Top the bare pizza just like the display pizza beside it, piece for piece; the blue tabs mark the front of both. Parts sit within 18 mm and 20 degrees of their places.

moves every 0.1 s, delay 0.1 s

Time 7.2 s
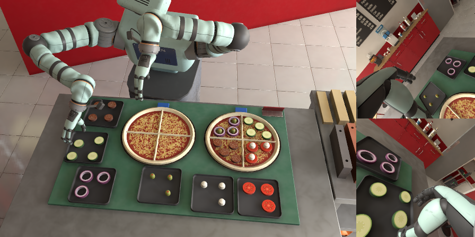C549 R399767462500600500443500418062t513503605i518576606m503577605e358712532 L469700460500600500523500597080t513510603i518411604m503410605e545676497

Ri500497500m500495500
Ri500497500m500496500
Rt500503500i500499500m500499500
R501499501t500501500m500499500
R501508501t500502500m500499500
R501516501t500502500i500499500m500498500
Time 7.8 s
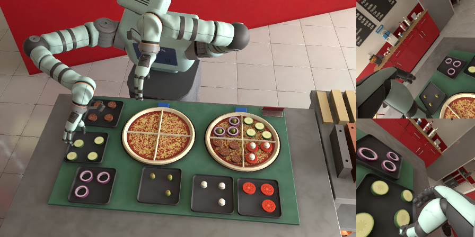C549 R400769462500600500443500418052t513508605i518572606m504572605e357714532 L469700460500600500523500597080t513510603i518411604m503410605e545676497

R500517501t500501500i500501500m500499500
R500512501t500499500i500499500
R501507502
R501503501
hold
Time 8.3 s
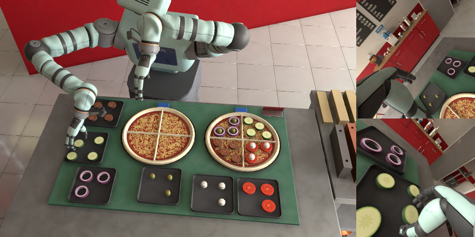C549 R400777462500600500443500418050t513508605i518572606m504571605e357718531 L469700460500600500523500597080t513510603i518411604m503410605e545676497

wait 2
R500499502
R500501502
hold
Rm500501500
hold
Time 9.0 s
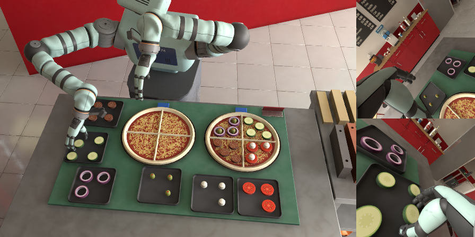C549 R399778463500600500443500418050t513508605i518571606m504571605e357718531 L469700460500600500523500597080t513510603i518411604m503410605e545676497

hold
R500498501t500499500i500499499 L504501499t500495501i500505501m500506500
R500496500t500502500i500498500m500498500 L508505497500499501500t500489501i500511501m500511500
Rt500508500i500493500m500492500 L516510493500496501500t500489501i500513501m500512500
Rt500512500i500488500m500488500 L524514489500494500500t500495500i500504500m500505500
Rt500501500i500497500m500498500 L530518486500492500500t500496500i500504500m500505500
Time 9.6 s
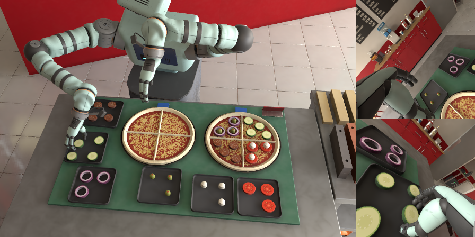C549 R399777462500600500443500418041t513512605i518567606m504566605e357718531 L474703457500600500519500598065t513500605i518423606m504422605e549678496

Rt500503500i500498500m500499500 L533520485500490500500t500498500i500501500m500501500
Rt500503499 L535521483500490500500t500497500i500502500m500501500
Rt500504499i500498499m500498499 L535521483500490500500t500499500i500499500
R501493501i500497500m500498500 L535521483500490500500t500497500i500501500m500502500
R503486502500499500500t500503500 L536520483500490499500t500499500
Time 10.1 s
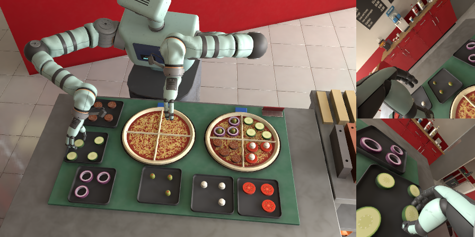C549 R399777462500600500443500418034t513516604i518563605m504563605e357718531 L492715448499600500501500600060t513497605i518424606m504424605e561684497

R515480505500494500500i500498500 L536520483500490499500t500497500m500501500
R529478508500490500500m500498500 L536520483500490500500t500501500
R540481510500486500500i500498499 L536520483500491500500t500501500
R546486511500484500500 L535520482499491500500t500501500
R549489512500483500500 L535520482499490499500
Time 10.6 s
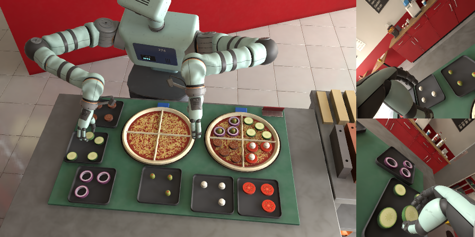C549 R413768466500600500458500409033t513516605i518562605m504562606e360714529 L512727438499600500483499599058t513496605i518425606m504425605e572692499

R550492513501483500500 L535520483500490499500
R550494513501483499500 L534520483500490500500
R549495512500483499500 L534520483500490500500
R549497512500483499500 L534521484499490500500
R549499513500483500500 L534521484499490500500
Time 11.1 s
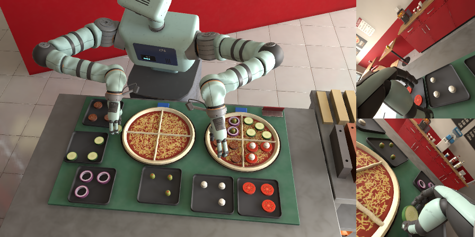C549 R441765472500600500489500401033t513516605i518562605m504562606e371712519 L531740428499600501464499593058t513496605i518425606m504425605e578699500

R549500513500483500500 L533522484500490499500e501506498
R550500513500483499500 L532523484500490499500
R549502513500483499500 L531524484499490500500
R548504512500483499500 L531526485499490500500
R547507512500483499500 L528528487499491499500
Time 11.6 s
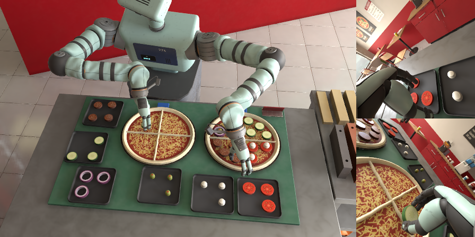C549 R468766478499600500521501402033t513516605i518562605m504562606e387714508 L549754418499600500447499585058t513496605i518425606m504425605e581704500

R544510512500484499500 L524529488500491499500
R534513510500488499500 L518527491500492500500
R522515506499493499500 L511523495499495500500
R510513503499497499500 L505516499499497499500
R502509502500499499500 L501509501
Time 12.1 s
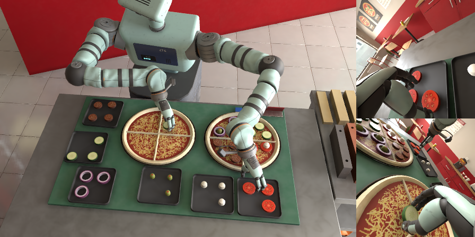C549 R487773483499600500542500409033t513516605i518562605m504562606e402722503 L560769412500600500436499577058t513496605i518425606m504425605e580709497

R499504502 L499503502
hold
L499498501
hold
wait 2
R498499501 L499497502
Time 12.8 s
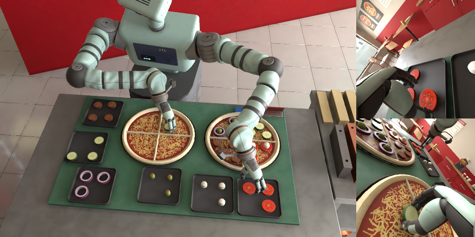C549 R487775483500600500542500409033t513516605i518562605m504562606e403724503 L560771412500600500436500577058t513496605i518425606m504425605e579711496

R497499501 L498496503
hold
hold
hold
Ri500499500 L499506501
Rt500501500m500499500 L498513501t500498500i500501500m500503500
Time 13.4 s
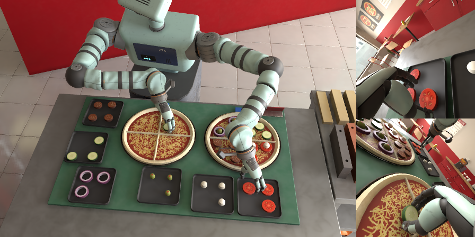C549 R487776483500600500542500409033t513516605i518562605m504562606e402724503 L560771413500600500436500577058t513496605i518425606m504425605e580710496

Rt500499500i500501500m500501500 L499513501t500496500i500504500m500505500
Rt500498500i500502500m500502500 L499510501t500493500i500506500m500507500
R499497502t500498500i500502500m500503500 L500505502t500489500i500511500m500511500
R499495502t500498500i500502500 Li500510500m500505500
R498490501t500498500m500502500 L499498502t500497500i500505500m500505500
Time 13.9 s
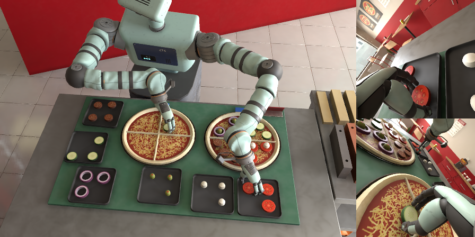C549 R487775483500600500542500409037t513515605i518564605m503564606e402724503 L559777413500600500436500577044t513489605i518432606m504433605e579713495

R495487499i500501500 L499497501t500499500i500501500m500501500
R485486496500498500500 L498492501t500497499i500501499
R475486492500495500500 L496485503500502500500t500495499i500502499m500502499
R467488489500494500500 L486479508500507500500
R462490488500494500500 L474478514500513500500i500503500
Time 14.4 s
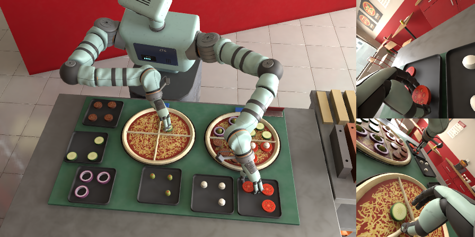C549 R481769481500600500545500411040t512513605i518565605m503566606e395721505 L559775413500600500437500577040t513488604i518435605m504435605e579712496

R460491487500494500500 L467481518500516500500
R460493486500493500500 L465486520500518500500e501492504
R461495486500493500500 L463490520500518501500
R460496486500494501500 L463492520500518501500
R460496486499494501500 L462494520500518500500
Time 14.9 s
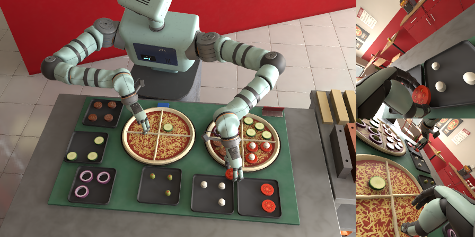C549 R460766473501600500556500417040t512513605i518565605m503566606e375724514 L542767422500600500462500592038t513487604i518436605m504436605e582708500

R460497487499493500500 L462495520501518500500
R460498487500493500500 L461496520501519500500
R460498486500493500500 L462497520500519501500
R460498486500493500500 L463498520500518501500
R460499486500494501500 L463499520500518500500
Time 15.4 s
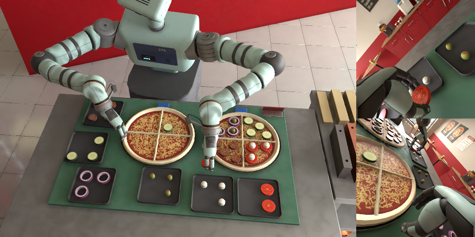C549 R438765465500600500566500425040t512513605i518565605m503566606e362727524 L521765432500600500496500600038t513487604i518436605m504436605e581707499

R460499486500494501500 L462500520500518500500e489499490
R460500486500493500500 L462501520501518501500e488500489
R461501487500493500500 L462501520501518501500e486501488
R461502487499493501500 L463503520500518500500e485502487
R462503487499493501500 L464506519500518500500
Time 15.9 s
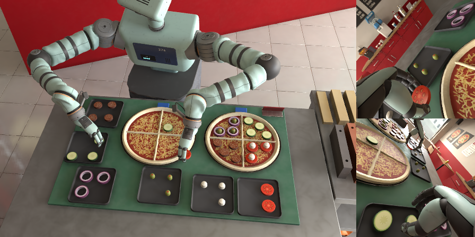C549 R416766456501600501575500434040t512513605i518565605m503566606e357730531 L500766443500600500530500595038t513487604i518436605m504436605e575707494

R464503487500494500500 L465508518500517501500
R470505490500496500500 L471512516500514501500
R478506493499497501500 L478515513500511500500
R487506496 L488514508500506500500
R494504498500499501500 L496510503
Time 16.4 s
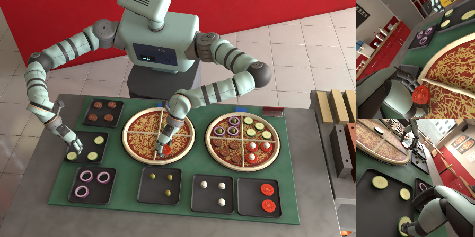C549 R398769450501600500581500442040t512513605i518565605m503566606e356733531 L483772451500600500556500583038t513487604i518436605m504436605e567710487

R498501500
L501500501
hold
hold
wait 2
R502498501 L502499501
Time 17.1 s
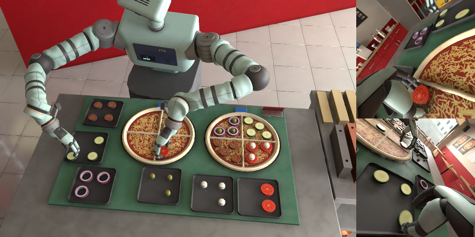C549 R396770449500600500582500443040t512513605i518565605m503566606e357734530 L482775452500600500557500582038t513487604i518436605m504436605e567712486

hold
hold
R501498501 Lt501497500m500502500
hold
hold
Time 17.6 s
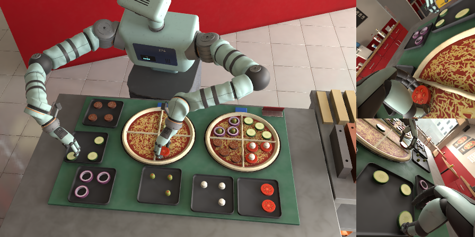C549 R396770449500600500582500443040t512513605i518565605m503566606e357734530 L482775452500600500557500582038t513487604i518436605m504436605e567712487

R501507501 L501499500t500498500i500501500m500501500
R501515501 Lt499500500i500499500m500499500
R501515501 L500499501t500501500
R500511502t500504500i500498501m500496500 Lt500502500i500498500m500498500
R500505502t500506500i500496501m500494500 L500496501t500503500i500498500m500497500
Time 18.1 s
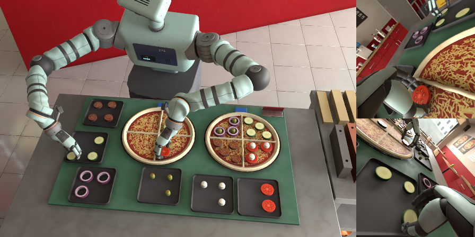C549 R397776449500600500582500443040t512513605i518565605m503566606e357737530 L482776451500600500557500582039t513487604i518435605m504436605e567712486

Ri500495500m500494500 L501493501t500503500i500497500m500497500
R501493501t500502500m500498500 L505488500500499500500i500496500m500496500
R503486502t500503499i500498499m500498499 L510485497500497500500
R512480507500501500500 L522484491500493500500t500503500i500496500m500496500
R523477514500502500500t500504499i500498500m500497499 L534486487500489500500
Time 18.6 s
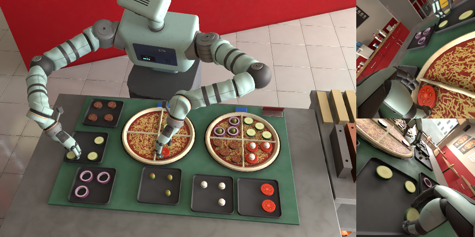C549 R397775449500600500582500443032t513516605i518560605m503562606e357737531 L484772451500600500555500583047t513491604i518431605m504431605e569710488

R535480520500503500500 L540488484500487500500
R543485524500504500500 L542491483500486500500e518495516
R546489526500504499500 L543493482500486500500
R547492527500503499500 L543494482500486500500
R547495527500503499500 L543496482500486499500
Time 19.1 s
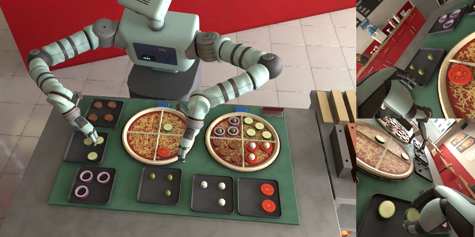C549 R416766460500600500578500438030t513517604i518558605m503562606e355730532 L505766441499600500534500594052t513493604i518428605m504428605e580707497

R546495526500504499500 L543496482500486499500
R546496526501504500500 L543497482500486500500
R546497527501504500500 L543497482499486500500
R547498527500503499500 L543498482499486499500
R547499527500503499500 L543498483500485499500
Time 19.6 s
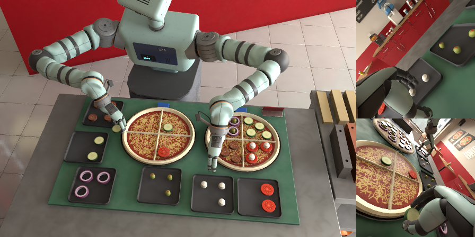C549 R441765474499600500574501432030t513517604i518558605m503562606e361726526 L529765431499600500508500600052t513493604i518428605m504428605e587708505

R546501527500504500500 L542499483500485499500
R546501527500504500500 L542499482499486500500
R546503527500504499500 L542500482499486500500
R546504527500504499500 L542501483500486499500e497500497
R544507526501504499500 L541503483500486499500
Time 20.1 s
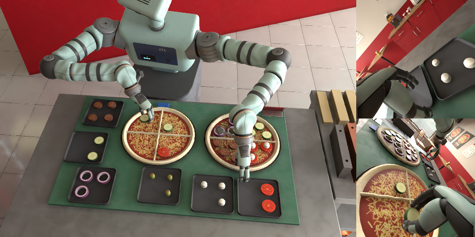C549 R467766488499600499569500427030t513517604i518558605m503562606e377723513 L553766421499600500481500598052t513493604i518428605m504428605e589709507

R541510524501504499500 L539503483499487499500
R532513519500503499500 L534504486499489499500
R521515514 L526505489500491499500
R510513508 L515505493
R502509503 L507504497499498499500
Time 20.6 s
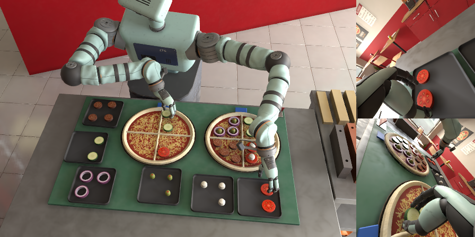C549 R487773499500600500564500424030t513517604i518558605m503562606e398724504 L574769412499600501459499591052t513493604i518428605m504428605e587711504

R499504502 L502501500
L500499501
hold
hold
hold
hold
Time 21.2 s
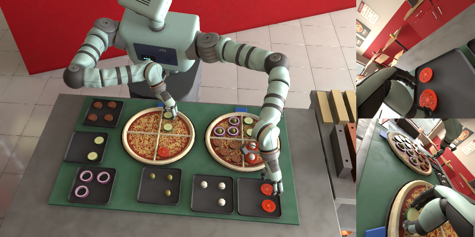C549 R488776500500600500565500424030t513517604i518558605m503562606e399726503 L576771411500600500458500591052t513493604i518428605m504428605e587712503

L498497502
R498499501 L497497502
hold
hold
hold
Rt500502500m500498500 L500506502
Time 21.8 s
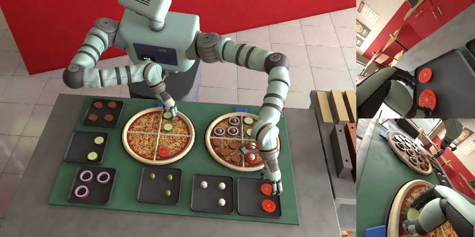C549 R487776499500600500565500424030t513517604i518558605m503562606e399726503 L575771411500600500458500591052t513493604i518428605m504428605e587712503

R500499501t500499500m500499500 L500513503t500498500i500502500m500502500
Ri500501500m500501500 L499513503t500495500m500501500
Rt500498500i500502500m500502500 L499510502t500497500m500502500
R499497502t500498500i500503500m500503500 L499505501t500495500i500505500m500505500
R499494502t500497500i500504500m500503500 Lt500495500
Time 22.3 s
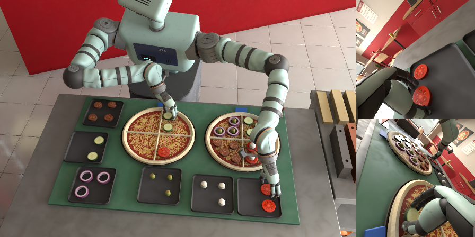C549 R487776499500600500565500424033t513516604i518559605m503563606e399726503 L575777411500600500458500591047t513490604i518430605m504430605e587713503

R498491501t500496500i500508500m500504499 L499493502i500505500m500505500
R496488500500501500500 L497486504500501501500t500501500i500505500m500502500
R489485496500505500500i500504500 L487480509500506500500t500497500i500502500
R480485492500509500500 L475478516500511500500
R474487489500512500500 L466480521500514500500t500494500
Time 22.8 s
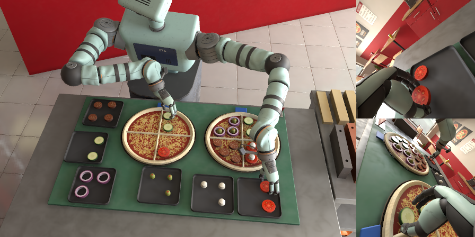C549 R485771498500600500562500422043t513512604i518567605m503568605e397722504 L573773413500600500461500592041t513489605i518436606m504434605e588712504

R471490487500513501500 L461485524500516500500m500501500
R471492487500513501500 L459489525500517500500t500496499i500502499m500502499
R470493487499513500500 L459492525501517500500e502495505
R470494487499513500500 L458493525501517501500e499493502
R470496487500513500500 L458493526500518501500e499495501
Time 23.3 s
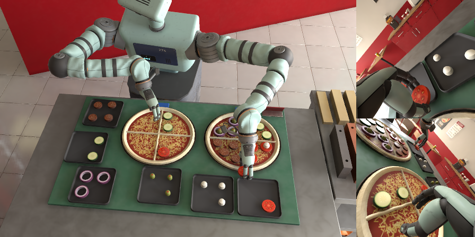C549 R470767491500600500542500409044t513511604i518567605m503568605e385716509 L553766425500600500490500599039t513487604i518435605m504435605e591709510

R470497487500514501500 L458495526500518500500e499499499
R470496487500514501500 L458496526501517500500
R470497487500513500500 L458498526501517501500
R470498486500513500500 L457498526500518501500
R470498486500513501500 L458499526500517500500
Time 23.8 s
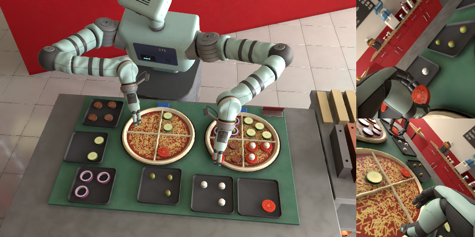C549 R454765483500600500517500402044t513511604i518567605m503568605e375713515 L530765438500600500522500598039t513486604i518435605m504435605e590707511

R470498487499513501500 L458499526500517500500
R470499487499513500500 L458501525501517500500
R470500487500514500500 L458502525501517501500
R469501487500514500500 L459503526500517501500
R470501487500513500500 L459504525500517500500e481498480
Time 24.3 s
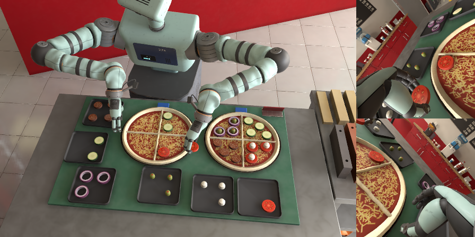C549 R437766475500600500492500400044t513511604i518567605m503568605e368712521 L507766452500600500552500585038t513486604i518435605m504435605e586708504

R471502487500513501500 L460506525500517500500e480500479
R472503487499513501500 L462509524500516501500
R475505489499510500500 L471513519501512501500
R481506492500507500500 L480515513500508500500
R488505496500504500500 L490513507500504500500
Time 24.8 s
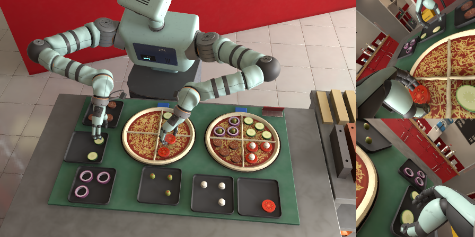C549 R422768468500600500469500405044t513511604i518567605m503568605e363714525 L487771464500600500574500567038t513486604i518435605m504435605e576709494

R494504498 L498508503
L501503501
hold
L500499501
hold
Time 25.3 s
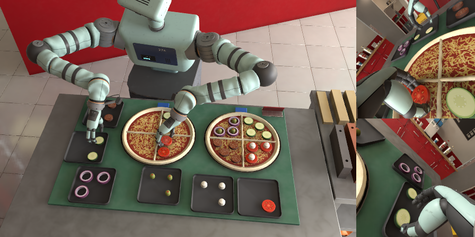C549 R418770466500600500466500406044t513511604i518567605m503568605e362715526 L485775465500600500577500564038t513486604i518435605m504435605e574712491

hold
hold
R501499501 L501498501
hold
R501498502 L501499501
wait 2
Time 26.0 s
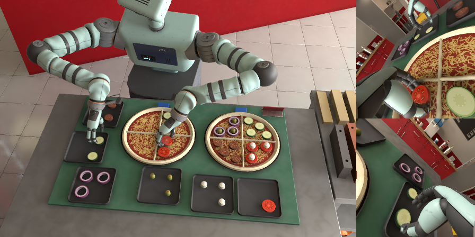C549 R419770466500600500466500406044t513511604i518567605m503568605e362715526 L485775465500600500577500564038t513486604i518435605m504435605e574712491

hold
R500507500 Lt500499500i500501500m500501500
R501515499 L500499501t500501500i500500501m500501500
R501515500 Li500499500m500499500
R500511501t500503500i500497500m500497500 Lt500502500i500498500m500498500
R500506501t500506500i500495500m500492500 L500496501t500502500i500497500m500497500
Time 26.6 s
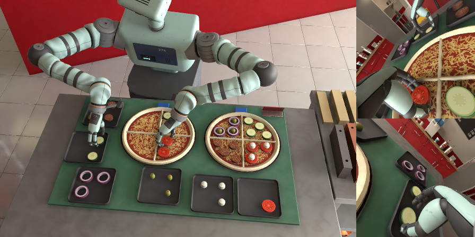C549 R419775465500600500466500406044t513511604i518567605m503568605e362718525 L485776465500600500577500564040t513487604i518435605m504435605e574712491

Ri500495500m500495500 L501492501t500503500i500497500m500497500
R500497501t500504500i500495500m500495500 L505487497500498500500
R500494502t500499500i500495500m501500500 L512483491500495500500t500502500i500498500m500498500
R501488502t500502500i500499500m500499500 L524484482500490500500t500503500i500497500m500497500
R505484502500499501500t500503500 L533486475500486500500
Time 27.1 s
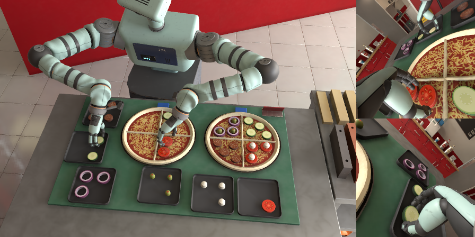C549 R419777466500600500466500406034t513515605i518561605m503562605e362719525 L488771463500600500574500567046t513490604i518431605m503431605e576710494

R517481506500493501500t500505500m500498500 L538488471499483500500
R530480511500488500500i500498500 L540491470499483500500
R538484513500485500500m500497499 L540493470500483500500
R541489514500484500500t500504499i500497499 L539494470500483499500
R542491515500484499500 L539496470500482499500e505499506
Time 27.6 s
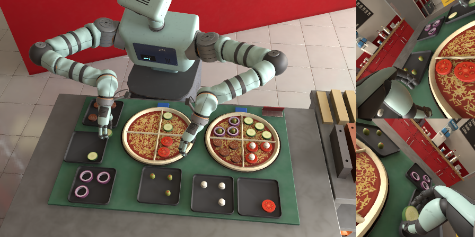C549 R430768469499600500481500402033t513516605i518561606m503562605e366714522 L508766447499600500551500586051t513492604i518429605m503429605e585708503

R542493515500483499500m500498500 L540496470499482499500e503499504
R542496515500483500500 L540496470499483499500e501501501
R543496515500484500500 L539497470500483500500e499502498
R543497515500484499500 L539498469500483500500e496500495
R542499515500483499500 L538498469499483499500e496502494
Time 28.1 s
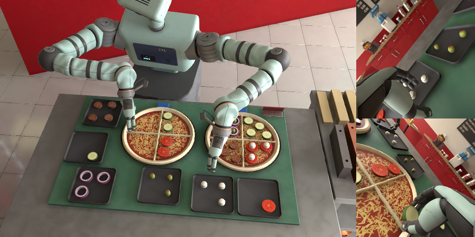C549 R454765477499600500512500401032t513516604i518561605m503562606e378714513 L530765430499600501521499598051t513492604i518429605m503429605e587708505

R542500516500483499500 L538499470499483499500e494504491
R542501516500483499500 L539500470499483499500
R542503515500483500500 L539500470499483499500
R541505515500484500500 L538501470499482499500
R541507515500484499500 L538502469499482499500
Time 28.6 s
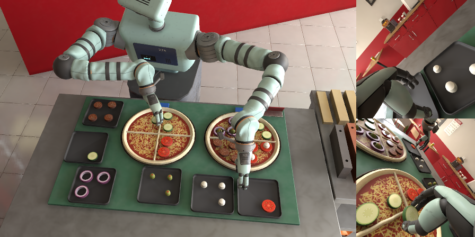C549 R478767485499600500543500410032t513516604i518561605m503562606e393717506 L552765413499600501489499599051t513492604i518429605m503429605e585710502

R539509514500484499500 L537504470499483499500
R529513511500488499500 L533505474499486499500
R519515508500493499500 L527506479499488499500
R509512505 L516506486499493499500
R502508502500499499500 L508506493499497499500
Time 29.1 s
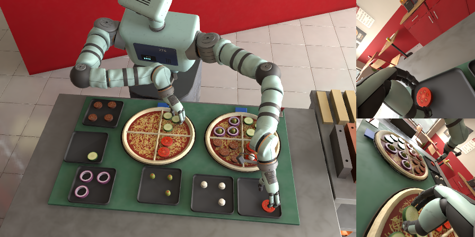C549 R496773491499600500563500423032t513516604i518561605m503562606e407725502 L572769397499600501460499592051t513492604i518429605m503429605e577715493

R499504501 L502503498
hold
hold
hold
hold
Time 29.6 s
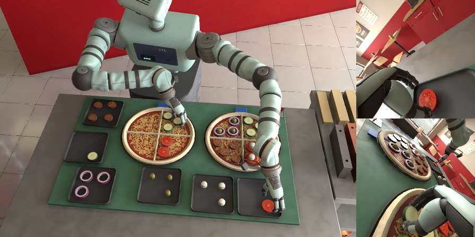C549 R497776491500600500564500423032t513516604i518561605m503562606e407727502 L574771395500600500458500591051t513492604i518429605m503429605e575717491

hold
R498498501 L498497502
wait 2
L499498502
hold
Rt500503499i500499500 L499499502
R499499502t500501500m500499500 L499506502
